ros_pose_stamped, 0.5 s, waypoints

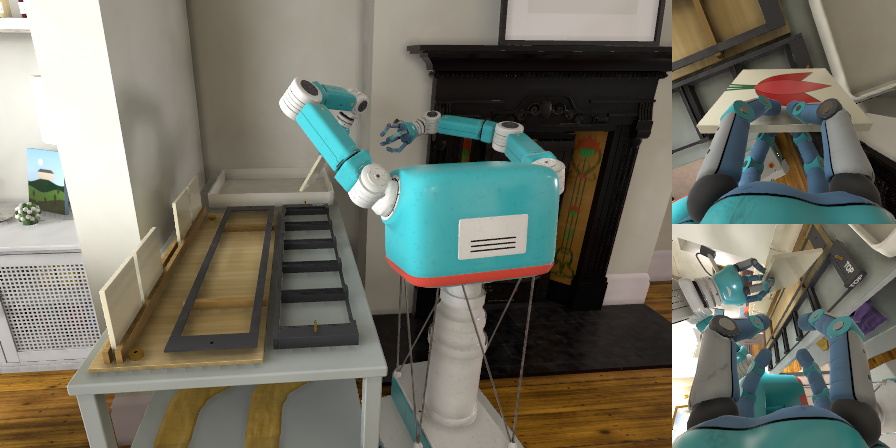R 553 61 271, -20 94 -28, -40 -34 -85, 42, tips 0 -27 123, 27 0 123, 0 28 123, -28 0 123. L 496 306 243, 21 44 -87, 92 21 33, 11, tips 0 13 121, 13 0 122, 0 -12 122, -11 0 122. Base. Camera -974 609 562, 91 -21 -36, -23 -97 0
right_pose: {position: {x: 0.5527, y: 0.0610, z: 0.2706}, orientation: {x: -0.792, y: 0.105, z: 0.204, w: 0.566}}
right_gripper: {position: 0.0417}
right_thumb: {thumb_x: 0.0000, thumb_y: -0.0274, thumb_z: 0.1233}
right_index: {index_x: 0.0274, index_y: 0.0000, index_z: 0.1232}
right_middle: {middle_x: 0.0000, middle_y: 0.0277, middle_z: 0.1226}
right_ring: {ring_x: -0.0277, ring_y: 0.0000, ring_z: 0.1230}
left_pose: {position: {x: 0.4962, y: 0.3056, z: 0.2425}, orientation: {x: -0.580, y: -0.775, z: -0.247, w: 0.050}}
left_gripper: {position: 0.0108}
left_thumb: {thumb_x: 0.0000, thumb_y: 0.0126, thumb_z: 0.1213}
left_index: {index_x: 0.0132, index_y: 0.0000, index_z: 0.1224}
left_middle: {middle_x: 0.0000, middle_y: -0.0116, middle_z: 0.1221}
left_ring: {ring_x: -0.0112, ring_y: 0.0000, ring_z: 0.1220}
base: {forward: 0.0000, left: 0.0000, turn_left: 0.000}

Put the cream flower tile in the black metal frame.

right_pose: {position: {x: 0.5495, y: 0.0600, z: 0.2727}, orientation: {x: -0.792, y: 0.105, z: 0.204, w: 0.566}}
right_gripper: {position: 0.0422}
right_thumb: {thumb_x: 0.0000, thumb_y: -0.0268, thumb_z: 0.1229}
right_index: {index_x: 0.0278, index_y: 0.0000, index_z: 0.1233}
right_middle: {middle_x: 0.0000, middle_y: 0.0285, middle_z: 0.1226}
right_ring: {ring_x: -0.0285, ring_y: 0.0000, ring_z: 0.1229}
left_pose: {position: {x: 0.4867, y: 0.3512, z: 0.1307}, orientation: {x: -0.418, y: -0.825, z: -0.360, w: 0.123}}
left_gripper: {position: 0.0000}
left_thumb: {thumb_x: 0.0000, thumb_y: -0.0139, thumb_z: 0.1006}
left_index: {index_x: -0.0268, index_y: -0.0020, index_z: 0.0834}
left_middle: {middle_x: 0.0000, middle_y: 0.0264, middle_z: 0.0860}
left_ring: {ring_x: 0.0258, ring_y: -0.0030, ring_z: 0.0860}
